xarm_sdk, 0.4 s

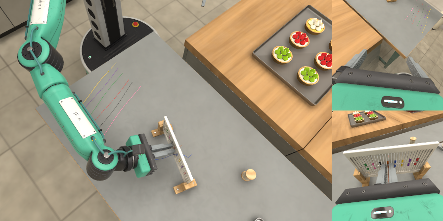R 802 -441 100, 42 81 -41, 90 -41 10, 8. L 451 26 135, 39 -65 -65, -84 -55 4, 110. Camera 883 -610 828, -22 32 -92, 72 70 7
right.set_servo_cartesian([802.5, -440.8, 99.9, 166.2, -65.2, 78.0])
right.set_gripper_position(59)
left.set_servo_cartesian([451.3, 25.8, 134.9, 176.6, -49.0, -54.3])
left.set_gripper_position(850)

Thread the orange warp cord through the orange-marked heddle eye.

right.set_servo_cartesian([796.4, -452.4, 125.9, 169.1, -55.0, 74.2])
right.set_gripper_position(152)
left.set_servo_cartesian([451.3, 25.6, 134.9, 176.6, -49.1, -54.3])
